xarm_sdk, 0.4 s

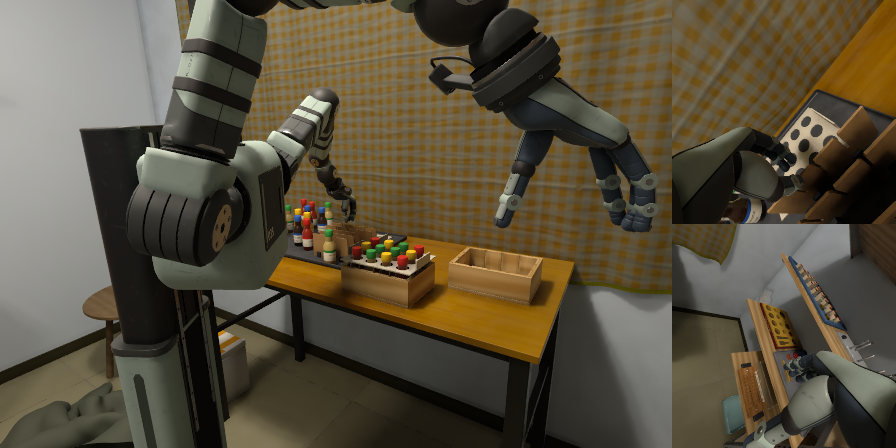R 470 -307 379, 0 0 -100, 100 0 0, 81, tips 13 -10 103, 18 89 104, 3 90 105, -11 90 102. L 205 720 110, 1 0 -100, -51 -86 0, 13, tips 13 -26 105, 20 -52 105, 5 -52 105, -8 -34 56. Base. Camera 310 -656 472, -11 96 -27, 99 10 -4
right.set_servo_cartesian([470.5, -306.5, 378.9, -179.9, 0.0, 89.9])
right.set_gripper_position(850)
right.move_thumb(12.5, -10.3, 103.3)
right.move_index(17.8, 89.0, 104.3)
right.move_middle(3.3, 89.6, 105.3)
right.move_ring(-10.6, 89.9, 102.2)
left.set_servo_cartesian([205.1, 719.7, 110.1, -179.8, -0.4, -30.4])
left.set_gripper_position(141)
left.move_thumb(12.7, -26.3, 104.8)
left.move_index(19.6, -52.3, 105.2)
left.move_middle(5.2, -52.2, 105.4)
left.move_ring(-8.4, -33.8, 55.7)
base.move(0.0, 0.0, 0.0)

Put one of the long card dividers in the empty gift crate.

right.set_servo_cartesian([470.0, -305.9, 379.3, -179.9, 0.0, 89.9])
left.set_servo_cartesian([201.5, 723.5, 83.5, -179.9, -0.4, -30.8])
left.set_gripper_position(29)
left.move_thumb(12.8, -32.5, 104.8)
left.move_index(19.6, -47.3, 105.3)
left.move_middle(5.2, -47.1, 105.4)
left.move_ring(-7.7, -33.7, 55.3)
base.move(-0.1, 0.0, 0.0)
